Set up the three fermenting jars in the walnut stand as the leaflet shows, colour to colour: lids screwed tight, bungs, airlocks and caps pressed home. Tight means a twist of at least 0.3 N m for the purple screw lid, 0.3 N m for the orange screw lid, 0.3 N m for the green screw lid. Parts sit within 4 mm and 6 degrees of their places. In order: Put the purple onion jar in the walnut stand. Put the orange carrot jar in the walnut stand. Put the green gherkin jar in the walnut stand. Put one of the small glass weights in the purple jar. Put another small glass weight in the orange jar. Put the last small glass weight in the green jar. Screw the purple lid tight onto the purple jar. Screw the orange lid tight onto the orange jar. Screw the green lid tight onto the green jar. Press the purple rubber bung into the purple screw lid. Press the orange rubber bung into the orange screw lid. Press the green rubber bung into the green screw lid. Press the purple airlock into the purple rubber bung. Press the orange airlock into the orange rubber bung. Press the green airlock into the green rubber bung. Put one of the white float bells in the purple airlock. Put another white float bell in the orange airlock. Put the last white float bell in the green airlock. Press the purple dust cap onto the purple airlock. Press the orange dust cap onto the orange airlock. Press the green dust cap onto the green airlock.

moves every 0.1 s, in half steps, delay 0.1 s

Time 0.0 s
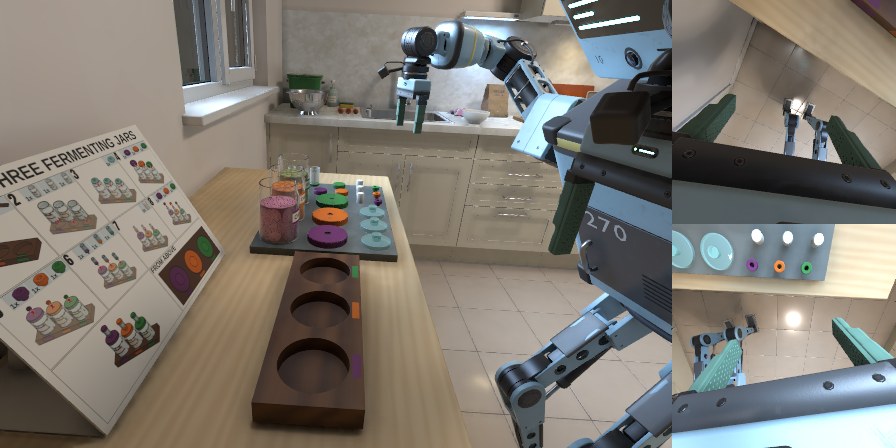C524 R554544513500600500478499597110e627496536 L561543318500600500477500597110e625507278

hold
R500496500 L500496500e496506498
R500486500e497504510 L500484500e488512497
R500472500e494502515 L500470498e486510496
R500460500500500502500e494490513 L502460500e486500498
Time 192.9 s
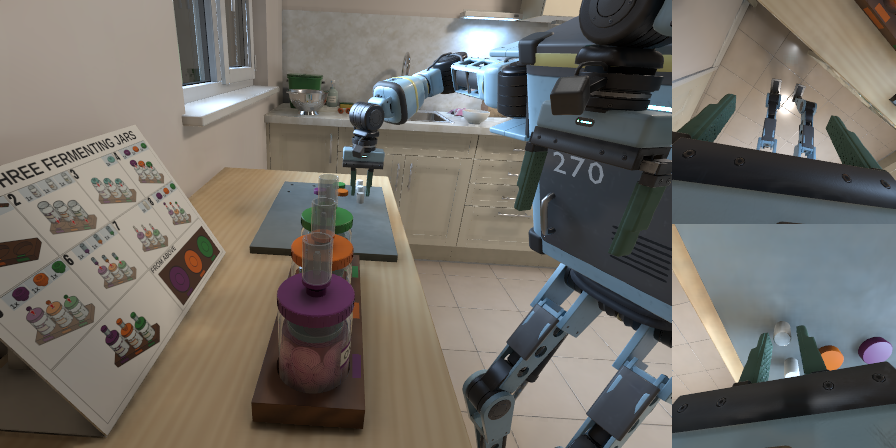C524 R523590501500600500400500504026e586507536 L566542345500600500464500593110e597487273

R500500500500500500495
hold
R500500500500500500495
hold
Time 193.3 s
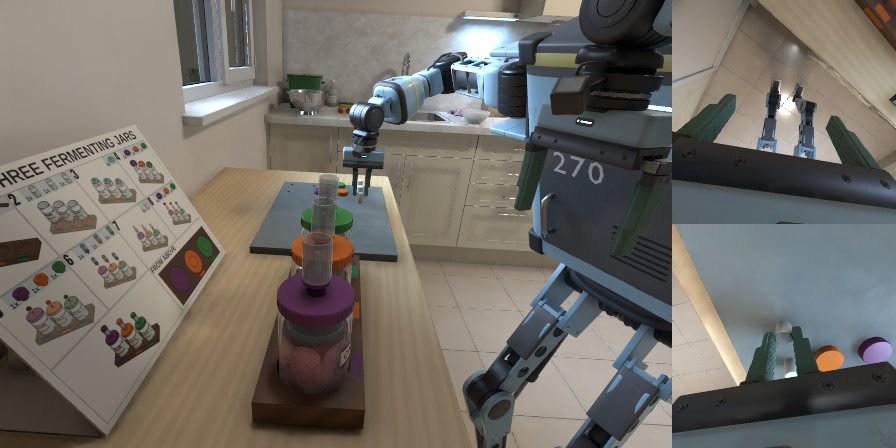C524 R523590501500600500400500504020e586507536 L566542345500600500464500593110e597487273

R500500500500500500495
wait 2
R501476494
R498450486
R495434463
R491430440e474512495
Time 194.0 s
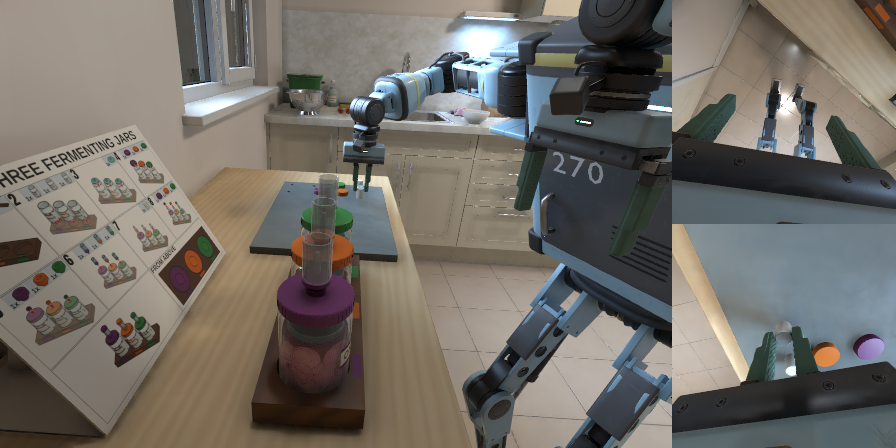C524 R523583499500600500400500505021e586506536 L566542345500600500464500593110e597487273

R487430424
R484436415
R485442411
R485446409
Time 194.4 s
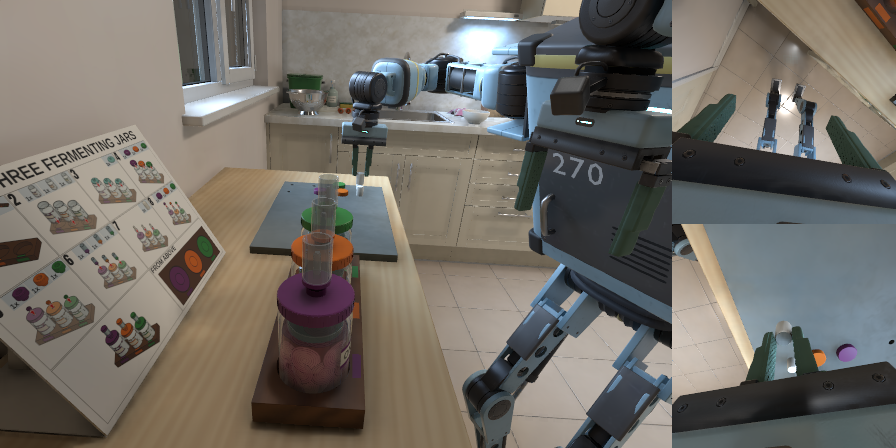C524 R520568481500600500400500504021e574509533 L566542345500600500464500593110e597487273

R486450405
R484452403
R482454403
R482458403500500500500
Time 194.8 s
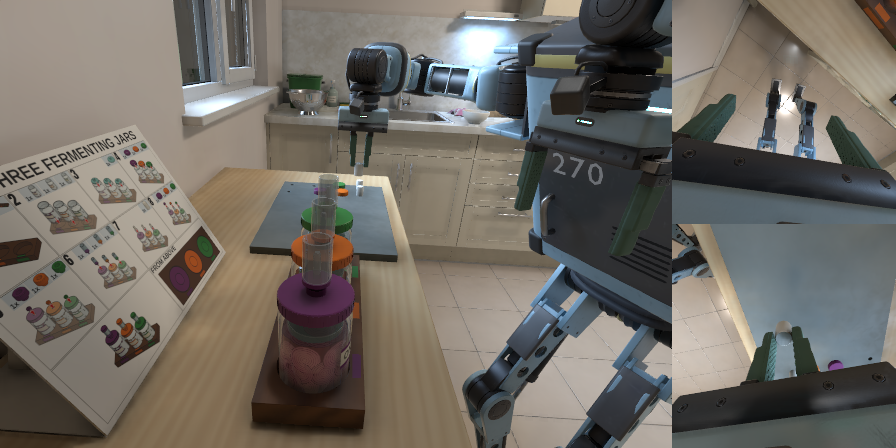C524 R516557460500600500400500504020e554511523 L566542345500600500464500593110e597487273

R482460401e410494430
R485462399
R485462399
R483466399
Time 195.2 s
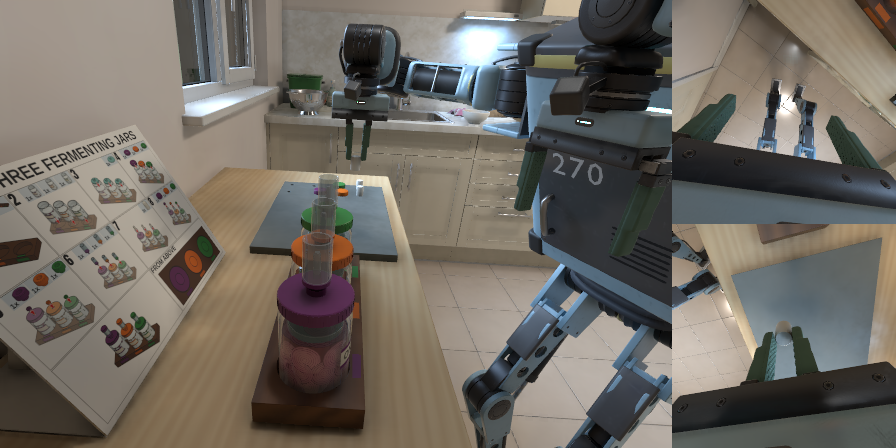C524 R513548438500600500400500504020e535510506 L566542345500600500464500593110e597487273

R483468399
R483470399e447476407
R483472395e457460408
R483474395e465460407
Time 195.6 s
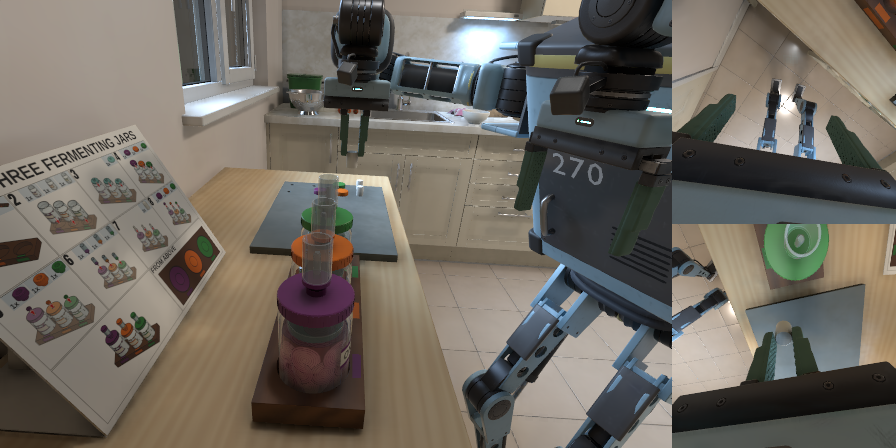C524 R509541415501600500400501504020e522504485 L566542345500600500464500593110e597487273

R483476397e470474399
R481478395e477480396
R483482395e487470400
R483486395e496460401
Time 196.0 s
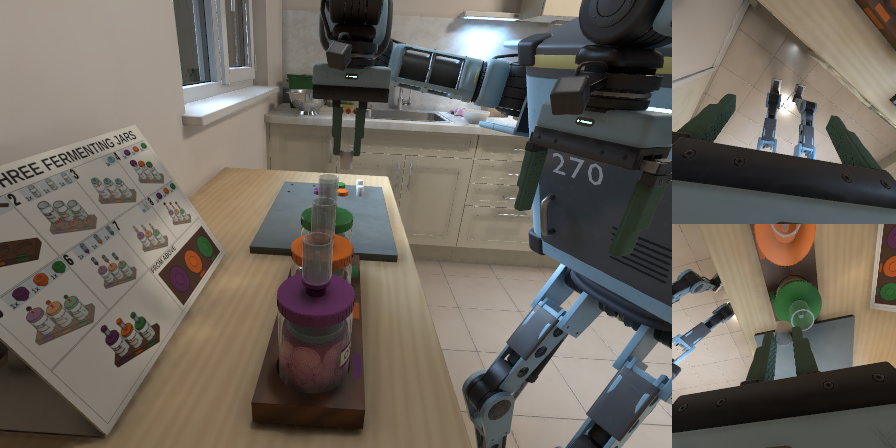C524 R505536392501600500400501504020e517498462 L566542345500600500464500593110e597487273

R481488393
R481492393
R481498393
R481504393
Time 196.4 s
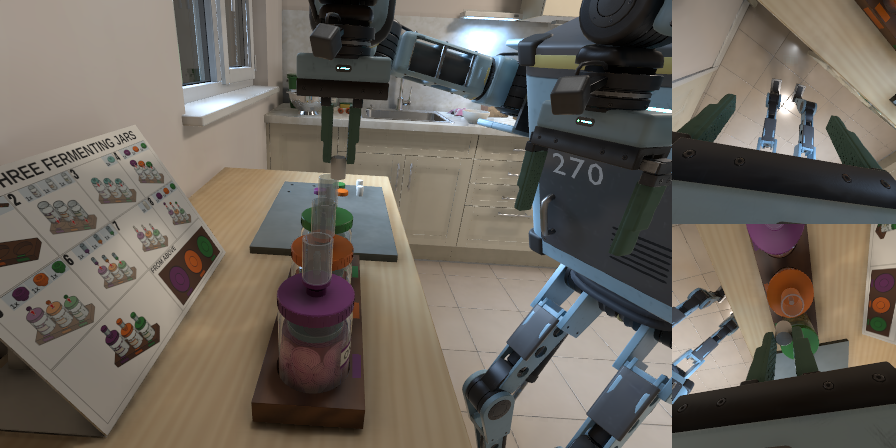C524 R501533368501600500400501504020e519494438 L566542345500600500464500593110e597487273

R481512397
R482518405
R485522424
R489520446
